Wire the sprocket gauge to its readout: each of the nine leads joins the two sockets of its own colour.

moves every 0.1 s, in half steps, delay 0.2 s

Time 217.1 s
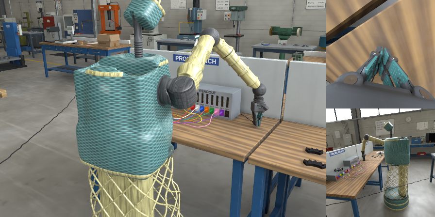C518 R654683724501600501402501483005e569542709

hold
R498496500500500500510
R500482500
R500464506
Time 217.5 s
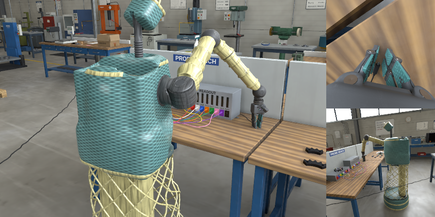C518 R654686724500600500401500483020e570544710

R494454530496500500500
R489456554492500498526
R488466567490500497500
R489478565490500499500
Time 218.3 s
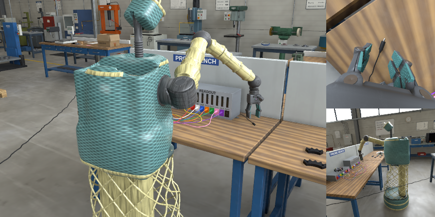C518 R651674740502600492401500483056e558546715

R498500502
hold
hold
R500498498
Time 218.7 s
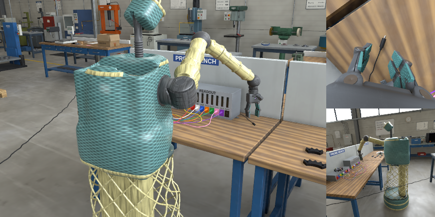C518 R651674741502600492401500483056e557547716

hold
hold
hold
R502522498500504500468
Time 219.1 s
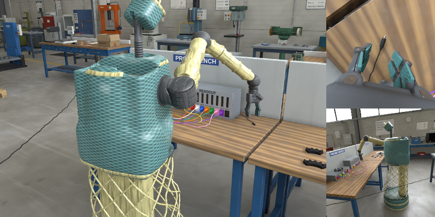C518 R651674741502600492401500483056e557546716

R504544496498508500500e507536510
R504554496e509542513
R502546498500504500500
R500530498
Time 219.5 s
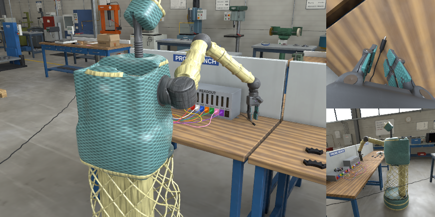C518 R651680741501600491401500487024e558550717

R498520498
R500510500
R500506500500500500490
R500506500500500500490
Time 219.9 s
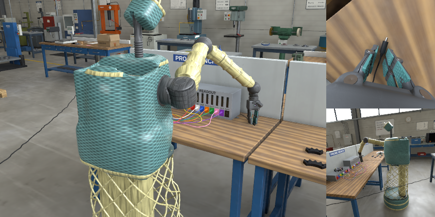C518 R651686741501600491401500488024e560555718

R500506500500500500490
R500504500498500500486
hold
hold
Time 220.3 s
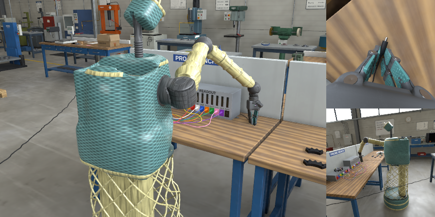C518 R652686741501600492401500488014e561555718

R498504500
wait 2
R498480496500500500500
R499456486
R494446462500502500500
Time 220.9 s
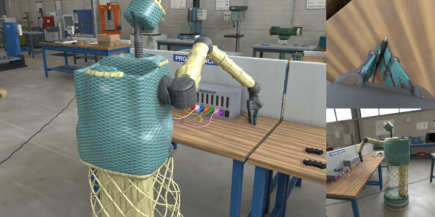C518 R652686741501600491401500488013e561555718

R483456435500506500500
R480472419500510500500e483454485
R479486413498510500500
R477494413498510500500
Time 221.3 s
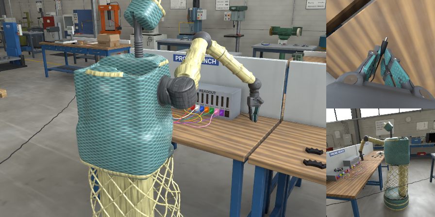C518 R650677733501600492401500490013e558545715

R477494413498510500500
R477494411500510502500
R477494411500510502500
R479494413498510500500e507470482
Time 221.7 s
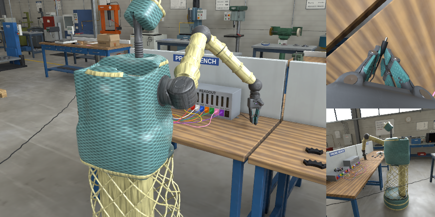C518 R646675714501600491400501497013e557537711

R479492413498510500500e507474482
R477494413498510500500e513472479
R477494413500510500500e517470473
R477494411500508500500
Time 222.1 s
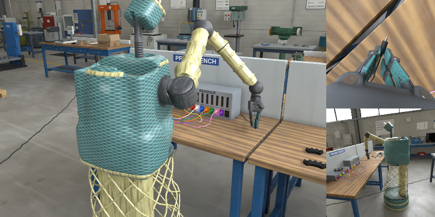C518 R641674695500600491400501505013e559529706

R477494413498510502500
R477492413498510502500
R478490415498510500500
R479484413500508500500
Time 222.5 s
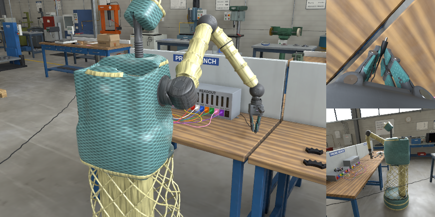C518 R637673676499600492401500512013e564522699

R481478413500508500500e524466459
R480474415498508500500e518468463
R482468419498508500500e512466463
R484460423498508500500
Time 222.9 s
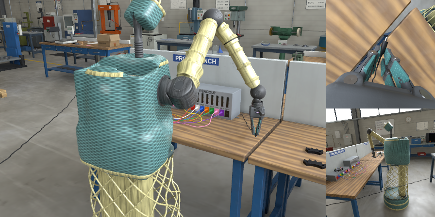C518 R632670657499600492402500518013e571514690

R486454423500506502500
R488448427500504502500
R490444429498504500500
R491438435498504500500
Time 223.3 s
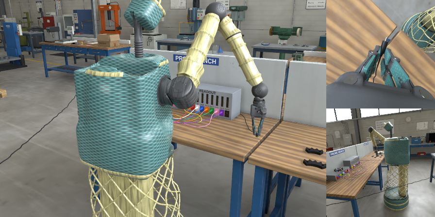C518 R629661640498600492403500524013e573505680

R493432442
R497428446498502500500
R497426448
R498422454
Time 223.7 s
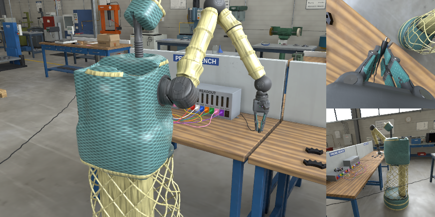C518 R628648626498600492403500526013e568496672

R500420456
R500420456
R500422456e460486496
R502422456
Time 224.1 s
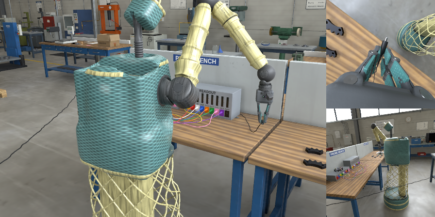C518 R627632615498600492404501527013e559490669

R502420456
R500420456
R500422456
R500422456
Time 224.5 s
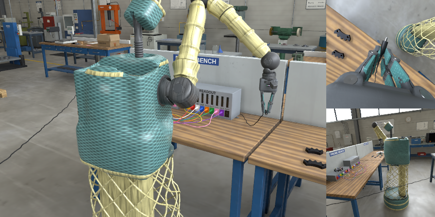C518 R627615605498600492404501527013e550486666

R502420456
R502420456
R500422456
R500422456
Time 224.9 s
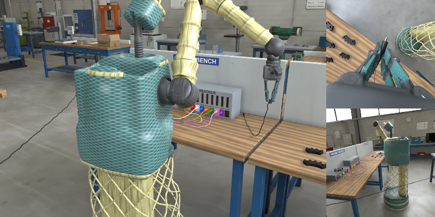C518 R627600597499600492404501527013e544482662

R500422456
R500422456
R500426458
R500442466
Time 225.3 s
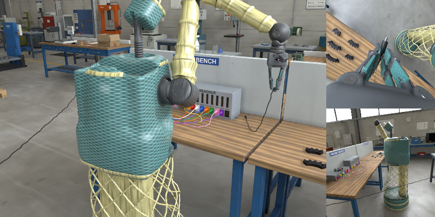C518 R628581586498600492404501527013e539479657

R499460478e508504506
R501480490e513510517
hold
R500500500
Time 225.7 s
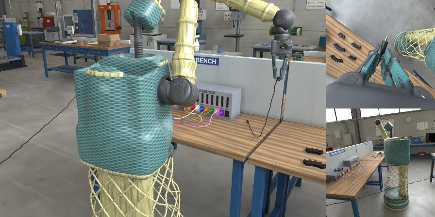C518 R627568578498600492404501527013e538477654

hold
hold
hold
hold
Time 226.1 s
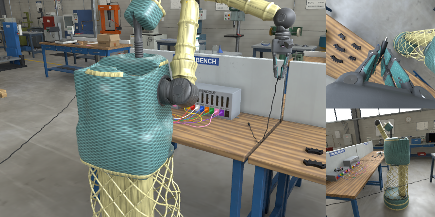C518 R628568578498600491404501527013e539478655

R500498502
hold
hold
hold
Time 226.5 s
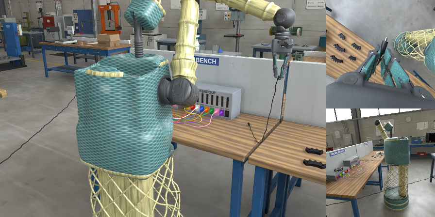C518 R628568578498600491404501527013e539478655

hold
hold
Re497494490
Re487486473
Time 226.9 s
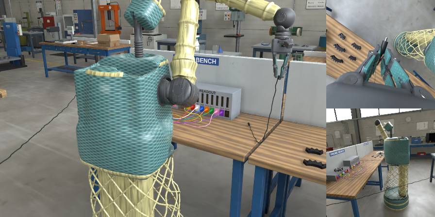C518 R628568578498600491404501527013e539478656

Re482482463
R498500500e480482461
R500502506500498500500e482486469
R497508524500490500500e488502505
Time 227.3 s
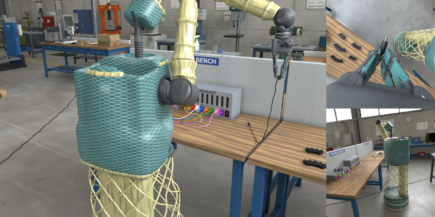C518 R628568578498600491404500527013e536475651

R496516546500482500500e494520546
R492524570500472500500e485526559
R492530586500466500500e466518542
R489534588502462500500e451504511
